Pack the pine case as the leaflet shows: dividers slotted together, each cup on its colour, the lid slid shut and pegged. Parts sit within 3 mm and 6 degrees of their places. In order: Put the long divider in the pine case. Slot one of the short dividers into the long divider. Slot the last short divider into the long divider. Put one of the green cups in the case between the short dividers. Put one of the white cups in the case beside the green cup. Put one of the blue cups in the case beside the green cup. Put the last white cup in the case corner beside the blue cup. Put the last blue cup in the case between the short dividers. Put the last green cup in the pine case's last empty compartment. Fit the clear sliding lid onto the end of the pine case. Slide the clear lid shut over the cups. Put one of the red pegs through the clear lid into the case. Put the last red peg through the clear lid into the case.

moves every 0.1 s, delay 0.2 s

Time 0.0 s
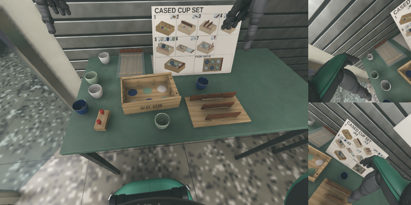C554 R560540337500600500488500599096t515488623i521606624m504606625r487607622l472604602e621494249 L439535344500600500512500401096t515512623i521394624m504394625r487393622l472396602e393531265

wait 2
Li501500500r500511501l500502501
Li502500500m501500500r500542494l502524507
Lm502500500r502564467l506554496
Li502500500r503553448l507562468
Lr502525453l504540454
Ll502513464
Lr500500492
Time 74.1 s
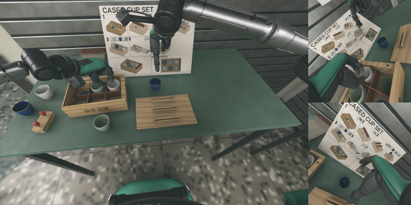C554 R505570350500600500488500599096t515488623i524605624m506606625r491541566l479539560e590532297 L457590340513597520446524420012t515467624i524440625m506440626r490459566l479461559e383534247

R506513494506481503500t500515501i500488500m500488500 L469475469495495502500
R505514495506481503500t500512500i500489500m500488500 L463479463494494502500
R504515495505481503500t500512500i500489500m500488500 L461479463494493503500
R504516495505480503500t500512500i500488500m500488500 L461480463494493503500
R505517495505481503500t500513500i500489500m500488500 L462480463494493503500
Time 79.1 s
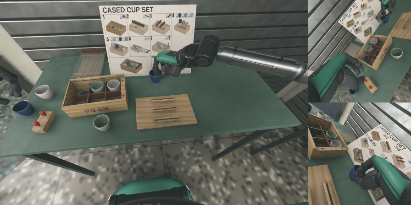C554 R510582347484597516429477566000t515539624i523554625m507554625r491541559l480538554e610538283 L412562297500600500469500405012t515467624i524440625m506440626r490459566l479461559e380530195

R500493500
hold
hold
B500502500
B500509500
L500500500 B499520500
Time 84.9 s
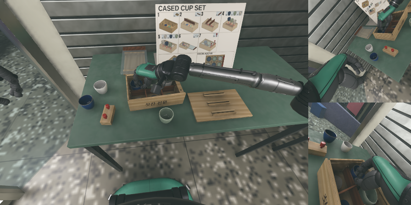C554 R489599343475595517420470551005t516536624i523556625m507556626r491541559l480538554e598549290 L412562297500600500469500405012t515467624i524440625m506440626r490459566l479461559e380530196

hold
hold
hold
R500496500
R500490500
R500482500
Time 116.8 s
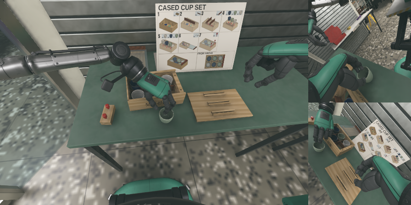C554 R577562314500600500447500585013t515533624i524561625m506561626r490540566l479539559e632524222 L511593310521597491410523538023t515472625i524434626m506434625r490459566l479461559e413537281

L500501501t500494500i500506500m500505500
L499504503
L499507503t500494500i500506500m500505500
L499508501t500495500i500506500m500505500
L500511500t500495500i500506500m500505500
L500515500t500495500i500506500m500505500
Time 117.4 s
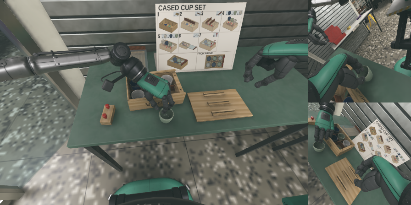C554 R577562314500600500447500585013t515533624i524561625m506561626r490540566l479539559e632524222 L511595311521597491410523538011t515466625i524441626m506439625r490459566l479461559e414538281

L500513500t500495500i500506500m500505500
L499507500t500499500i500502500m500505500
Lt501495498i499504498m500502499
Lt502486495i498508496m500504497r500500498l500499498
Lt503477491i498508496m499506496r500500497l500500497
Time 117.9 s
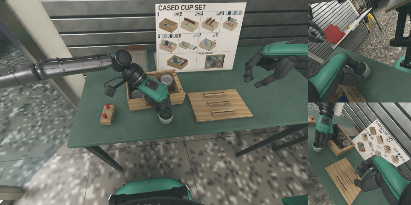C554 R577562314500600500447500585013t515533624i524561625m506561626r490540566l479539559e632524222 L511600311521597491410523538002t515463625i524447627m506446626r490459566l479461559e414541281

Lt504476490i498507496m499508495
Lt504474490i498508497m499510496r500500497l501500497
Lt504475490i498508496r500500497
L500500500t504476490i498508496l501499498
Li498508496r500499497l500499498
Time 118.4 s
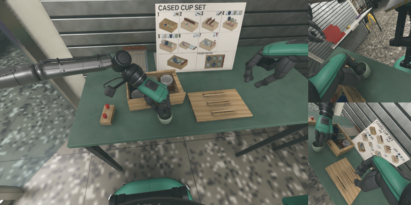C554 R577562314500600500447500585013t515533624i524561625m506561626r490540566l479539559e632524223 L511600311521597491410523538000t514462625i523450626m506446625r490459562l479461556e414541281

hold
Lt505476490i498508496r500500498l501502500
Li498505498
hold
hold
hold
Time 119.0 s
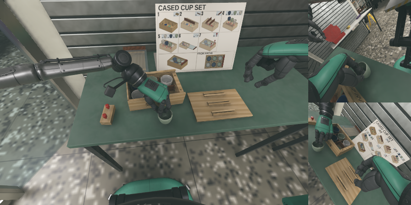C554 R577562314500600500447500585013t515533624i524561625m506561626r490540566l479539559e632524223 L511600311521597491410523538000t514462625i523450626m506447625r490459559l479462554e414541281

hold
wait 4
L500485500
L500468500e497482501
L501452501e497474501
L501448504500501500500e500475502
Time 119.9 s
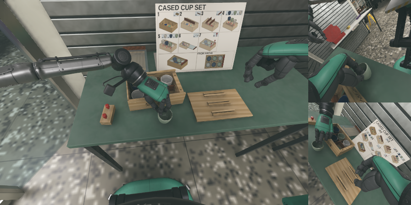C554 R577562314500600499447500585013t515533624i524561625m506561626r490540566l479539559e632524222 L511594311521597491410523538000t513461624i523449626m506447625r490459559l479462554e413538281

L504453518499504499500e513483508
L508464535499506499500
L511480547499508498500
L512493551499509498500
L510507545499508498500
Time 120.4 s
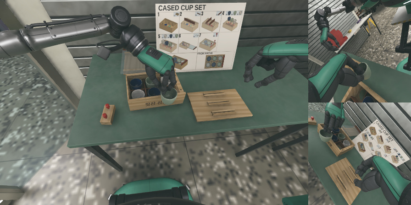C554 R577562314500600500447500585013t515533624i524561625m506561626r490540566l479539559e632524223 L513574323521597489414524544000t513461624i523449626m506447625r490459559l479462554e423531286

L508516536499507499500e559508510
L506523528500505499500
L504526517
L502526507501502500500
L500517502
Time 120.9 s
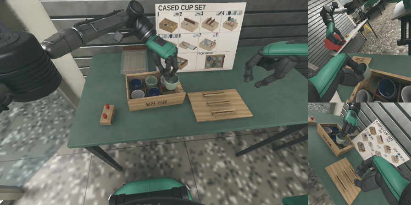C554 R577562314500600500447500585013t515533624i524561625m506561626r490540566l479539559e632524222 L517582340523596484420528553000t513461624i523449626m506447625r490459559l479462554e450536291

hold
hold
L500501500500498500500
L499506500500491500500
L499512499500484499500
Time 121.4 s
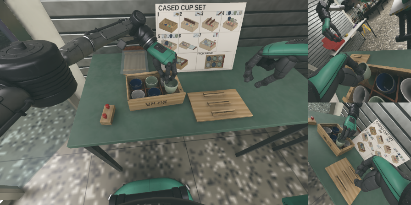C554 R577562314500600500447500585013t515533624i524561625m506561626r490540566l479539559e632524223 L517586340522596485420527553000t513461624i523449626m506447625r490459559l479462554e452538291

L499517498500487499500
L499519499500494499500
L500519499
L501517500
L501512500
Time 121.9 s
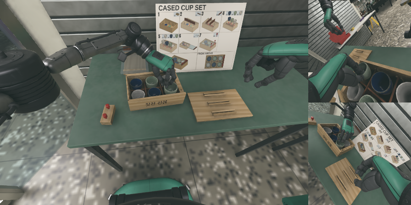C554 R577562314500600500447500585013t515533624i524561625m506561626r490540566l479539559e632524223 L517595340525596488413528540000t513461624i523449626m506447625r490459559l479462554e442543290

L500507500
L499503500
hold
hold
hold
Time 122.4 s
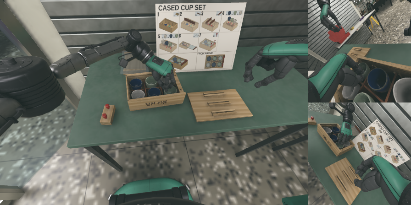C554 R577562314500600500447500585013t515533624i524561625m506561626r490540566l479539559e632524223 L517598340525596489413528540000t513461624i523449626m506447625r490459559l479462554e443545289

hold
Lt503488496i499505499m500505498
Lt501500500i500499500m500501500
Lt500501500i500499500m500499500
Lt500502500i499499500m500498500
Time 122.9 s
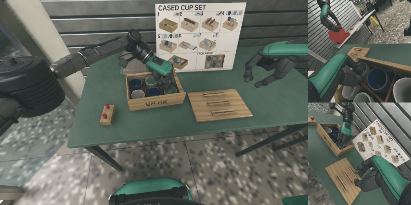C554 R577562314500600500447500585013t515533624i524561625m506561626r490540566l479539559e632524223 L517598340525596489413528540000t513461624i523448626m507447626r490459559l479462554e443545289

Lt500502500i499499500m500497500
Lt500503500i499498500m500497500
Lt501506500i500488501m500494500r500500502l500500502
Lt501504500i501492500m500496500l500500503
Lt501502500i501496499r500499504
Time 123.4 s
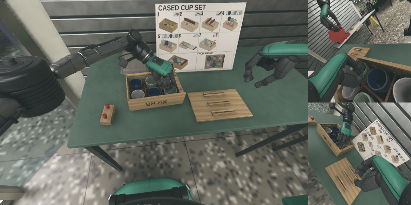C554 R577562314500600500447500585013t515533624i524561625m506561626r490540566l479539559e632524222 L517598340525596488413528540007t513465624i522444627m507443625r490459559l479462554e443545289

Lt502501501r500500504
L499496500t502501500i501501499r500499503l500500502
L499490499r500500502
L500482499r500500502
L500477500l500499501
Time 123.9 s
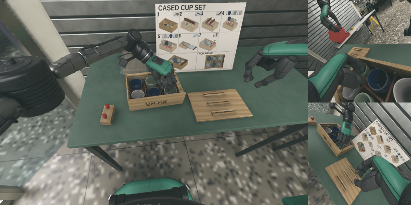C554 R577562314500600500447500585013t515533624i524561625m506561626r490540566l479539559e632524222 L517597340525596488413528540012t515467624i524439625m507440626r490459564l479462558e443544289

L500479500
L500489500r500501501l500499501
hold
hold
hold
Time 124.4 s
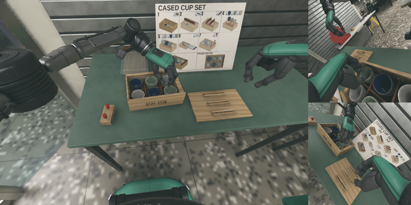C554 R577562314500600500447500585013t515533624i524561625m506561626r490540566l479539559e632524223 L517590340525596489413528540013t515467624i524439625m507440626r490460566l479461559e441541290

hold
hold
hold
hold
L500492500
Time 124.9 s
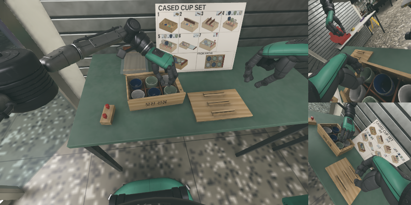C554 R577562314500600500447500585013t515533624i524561625m506561626r490540566l479539559e632524222 L517590340525596488413528540013t515467624i524439625m507440626r490460566l479461559e441542290

L500485500
L500483500
L500486500
hold
L499496500
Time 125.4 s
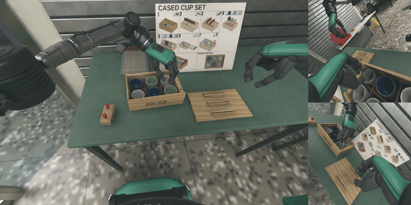C554 R577562314500600500447500585013t515533624i524561625m506561626r490540566l479539559e632524223 L517584340525596489413528540013t515467624i524439625m507440626r490460566l479461559e440539290

hold
hold
hold
B502497497
B506488490
B512474479
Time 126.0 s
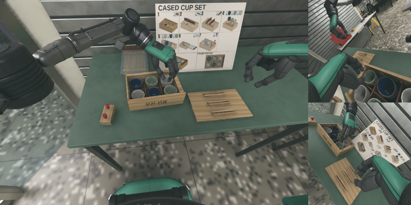C554 R577562314500600500447500585013t515533624i524561625m506561626r490540566l479539559e632524222 L517583340525596489413528540013t515467624i524439625m507440626r490460566l479461559e440539290

B518461468
L507502502 B523450459
B526443454
B527441452
B526444454
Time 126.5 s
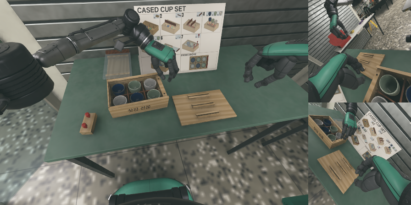C554 R577562314500600500447500585013t515533624i524561625m506561626r490540566l479539559e636524222 L517583340526596489413528540013t515467624i524439625m507440626r490460566l479461559e445539293

B523450458
B519458465
B513470475
B507485487
hold
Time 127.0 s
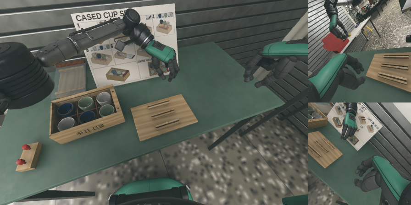C555 R577562314499600499447500585013t515533624i524561625m506561626r490540566l479539559e633524222 L517584340525596488413528540013t515467624i524439625m507440626r490460566l479461559e441539291

hold
hold
hold
hold
hold
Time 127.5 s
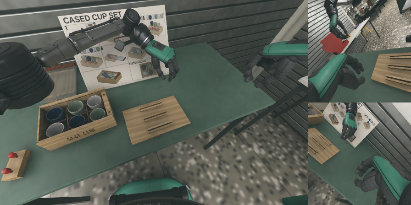C554 R577561315500600500447500585013t515533624i524561625m506561626r490540566l479539559e633524223 L517583341526596489413528540013t515467624i524439625m507440626r490460566l479461559e441539290

hold
R498499499 L498499499
hold
hold
L485500497
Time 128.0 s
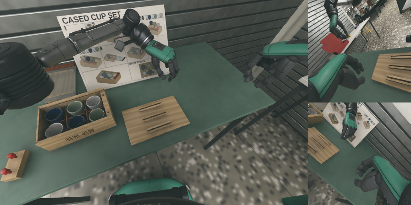C554 R577562314500600500447500585013t515533624i524561625m506561626r490540566l479539559e632524223 L517583340525596489413528540013t515467624i524439625m507440626r490460566l479461559e440539290

L468500493
L452500490
L446499488e453499486
L443500488e453497483
L443499489500499500500e457497481
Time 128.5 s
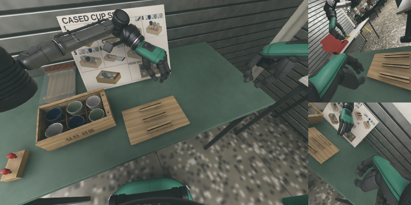C554 R577562314500600500447500585013t515533624i524561625m506561626r490540566l479539559e632524222 L504583337525596489413528540013t515467624i524439625m507440626r490460566l479461559e424540286

L442500492500497501500e460498479
L441498497500495502500
L441499500501493503500
L442497503502491503500
L443497504502490504500e474493478
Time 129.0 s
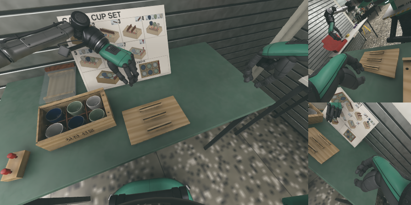C554 R577562314500600499447500585013t515533624i524561625m506561626r490540566l479539559e632524223 L475583333524597491410526536013t515467624i524439625m507440626r490460566l479461559e404538275

L443497505501489504500e477491479
L443497505502489504500e480492481
L442498505502490504500e483495481
L442497505502490504500e486495484
L442497505502489504500e487495484
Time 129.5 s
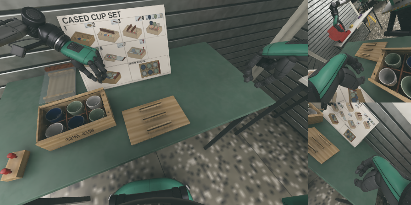C554 R577562314500600500447500585013t515533624i524561625m506561626r490540566l479539559e632524222 L445582336520598499404519520013t515467624i524439625m507440626r490460566l479461559e393535264

L443497505502489504500e489496486
L443497506502489504500e492496489
L443497506502490503500e495496492
L443497506502490504500
L445499509502488505500
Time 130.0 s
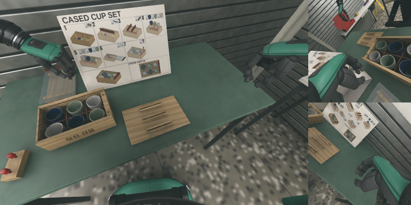C554 R577562314500600500447500585013t515533624i524561625m506561626r490540566l479539559e632524222 L416581338513599505401513502013t515467624i524439625m507440626r490460566l479461559e388533258

L451500514502486505500
L466504525502484506500
L483510534502483507500
L496523535502484507500
L501535529501487506500
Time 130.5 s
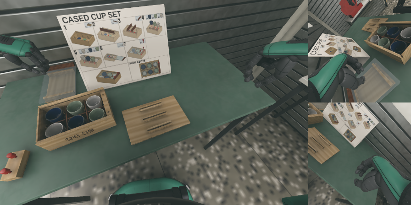C554 R577561314500600500447500585013t515533624i524561625m506561626r490540566l479539559e632524223 L393581346504599510402506479013t515467624i524439625m507440626r490460566l479461559e391533262

L502538517501493504500
L501531507e508509507
L501518501
L501507500
hold
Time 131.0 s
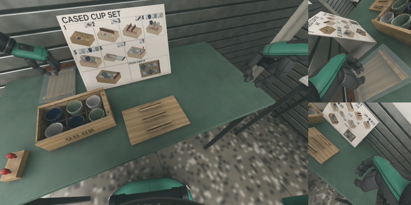C554 R577562314500600500447500585013t515533624i524561625m506561626r490540566l479539559e632524222 L391596355496599511406500465013t515467624i524439625m507440626r490460566l479461559e397538268

hold
hold
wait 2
Lt499508502i501489501m500495500r500500501
Lt498530502i501465499m500481501r499500512l500501505
Lt498549495i500446490m499451495r497477541l499493530
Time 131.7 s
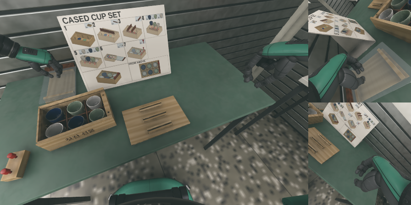C554 R577562314500600500447500585013t515533624i524561625m506561626r490540566l479539559e632524223 L392597356495599512406500465013t515467624i524439625m507440626r490460566l479461559e396538268

Lt500558483i499445483m498440486r496434546l495460545
Lt500542482i496465485m497450482r497417528l489422526
Lt501523485i497482488r500434502l490421496
Lt501508493l495450479
Lt501503497i499497497r501486492l500483485
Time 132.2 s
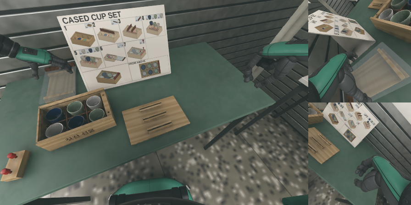C554 R577562314500600500447500585013t515533624i524561625m506561626r490540566l479539559e632524222 L392597356495599512406500465096t514531612i522375611m505375612r486392615l471407605e396538268

Lt501501498i503503503m500503503r498503503l496501501
Lt500501499i503503503m500503504r497503503l496503503
Li503503503r498503503l495501501
Li501503503m500503504r499503503l498498498
Li500503503m500503504r500502502
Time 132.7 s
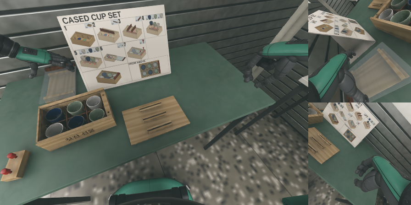C554 R577562314500600500447500585013t515533624i524561625m506561626r490540566l479539559e632524222 L392597356495599512406500465096t515536606i524374610m504373612r485378611l466381591e396538268

Lr500501502
Li500501501m500503503
Li500499500m500503503r500498500
Lm500502503r500498500
Lm500500502r500497499
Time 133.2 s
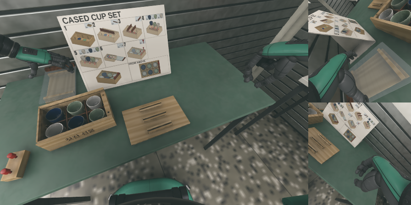C554 R577562314500600500447500585013t515533624i524561625m506561626r490540566l479539559e632524222 L392597356495599512406500465096t515536606i524377613m504376617r485378613l464379589e396538268

Li500498500m500498501r500497499
Lm500497500r500497499
Li500498499m500496499r500497499
Li500496497m500496499r500497499
L501503500499500500500t500498502i497499497m500495492r503499495l506497497
L502508500497499500500t500500499i497498495m500500492r503499495l505496495
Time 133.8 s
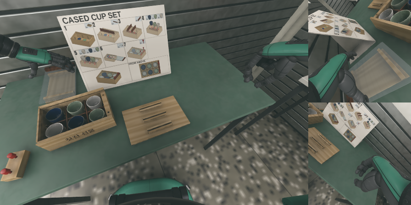C554 R577562314500600500447500585013t515533624i524561625m506561626r490540566l479539559e632524222 L392597356495599512406500465096t515536606i524373612m504373619r485372611l464379588e396538268

L504513499496499500500t500500499m500499492r502498495
L504515499496500499500t500501499m500498495r500497496
L503514499496500499500r500498498
L503511499
L502506500498500500500
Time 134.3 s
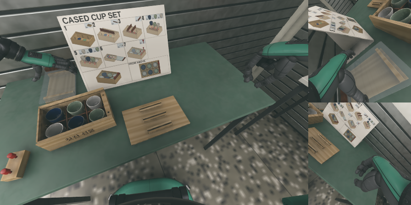C554 R577562314500600500447500585013t515533624i524561625m506561626r490540566l479539559e632524223 L393603355497600506407499464096t515536606i522371607m504370609r487370605l469376585e401541272

hold
hold
hold
hold
L496504498500500501500
L494509497501500501500
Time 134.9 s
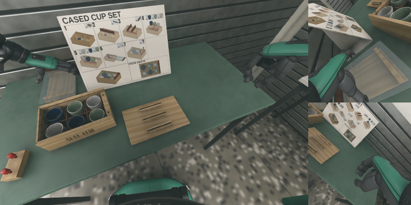C554 R577562314500600500447500585013t515533624i524561625m506561626r490540566l479539559e632524222 L394605355497600504407498464096t515536606i521371607m504370608r487369604l469376585e404542274

L495511498
L498510499
L500508500
L500506500
hold
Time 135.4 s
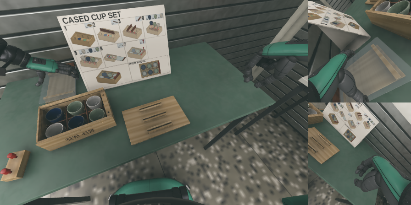C554 R577562314500600500447500585013t515533624i524561625m506561626r490540566l479539559e632524222 L392609354496600505407498464096t515536606i522370606m504370608r487369604l469376585e405544275

hold
Li499500501
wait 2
Lm500505504r500505504l502504505
Li500501500
Lm500505504r500505504
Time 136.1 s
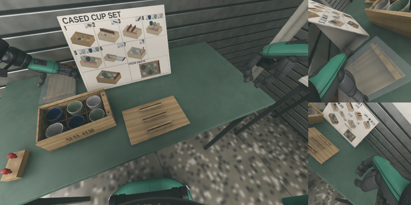C554 R577562314500600500447500585013t515533624i524561625m506561626r490540566l479539559e632524223 L392610354496600505407497464096t515536606i521370607m504371609r487370605l470377586e406544275

Lt500498501i500502501m500499499r500499500
Lt500495504i500504503m500499499r500499500
Lr500501500
Lm500501500r500502501
hold
Lr500501500
Lt500497502
L500501499
L500501497
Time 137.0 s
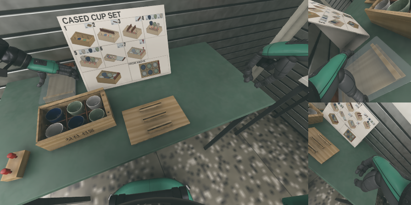C554 R577562314500600500447500585013t515533624i524561625m506561626r490540566l479539559e632524223 L392610354495600504407497464096t515535608i521371608m504373611r487372607l471381590e406544275

L499501494500498500500m500501501r500499500
L498501491500496500500
L498501489500492499500
L497501489500488499500
L496501490500485499500t502497502r500502501
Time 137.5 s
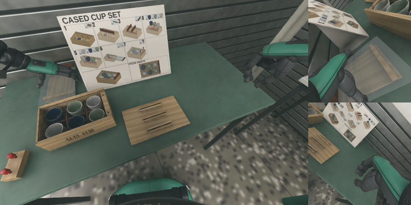C554 R577562314500600500447500585013t515533624i524561625m506561626r490540566l479539559e632524223 L391610352495600504409497460096t514535607i521371608m504373611r487371606l471381590e397543267

L496502491500483500500e478493473
L497502494500486499500i500504503m500503502l500501501
L498501496500492499500
hold
L500502500500499500500t502496503i499503502m500501500
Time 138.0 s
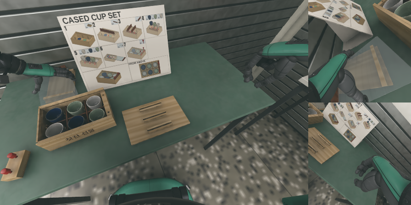C554 R577562315500600500447500585013t515533624i524561625m506561626r490540566l479539559e632524223 L390610348495600503419498441096t514535607i521372608m504374612r487372607l471382591e388541257

hold
L500502499500499500500
L500502499500496500500
L499502499500491500500
L499501499500487499500
L499502498500483499500
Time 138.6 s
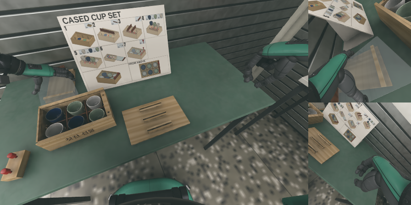C554 R577562314500600500447500585013t515533624i524561625m506561626r490540566l479539559e632524223 L390610348494600503421497438096t514535607i521372608m504374612r487372607l471383592e387541255

L499502498500481500500
L499502498500480500500
L499502498501480500500t503496503
L499502498501481500500
L500502498501483500500
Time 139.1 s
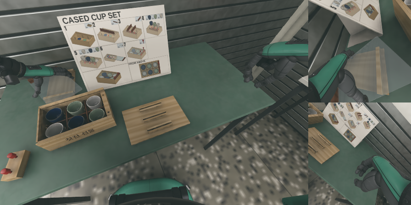C554 R577562315500600500447500585013t515533624i524561625m506561626r490540566l479539559e632524223 L390610348494600501443497418096t514535607i521372608m504374612r487372607l471383592e383538248

L501502498500484499500
L501502498500487499500e497493495
L500502499500490500500
hold
L500502500501497500500
